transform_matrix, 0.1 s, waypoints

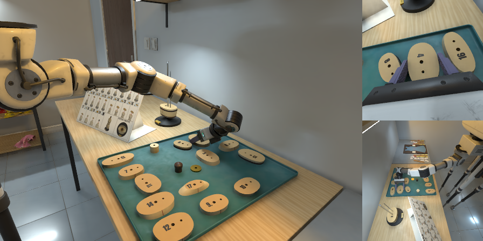R 837 106 19, -2 77 -64, 100 2 0, 74. Base. Camera 280 -532 447, 54 76 -37, 82 -57 2
matrix: -0.014 1.000 -0.017 0.837 0.640 0.022 0.768 0.106 0.768 0.000 -0.640 0.019; gripper: 0.074
base: 0.000 0.000 0.000

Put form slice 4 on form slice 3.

matrix: -0.002 1.000 -0.014 0.837 0.644 0.012 0.765 0.110 0.765 -0.007 -0.644 0.049; gripper: 0.071
base: 0.000 0.000 -0.001
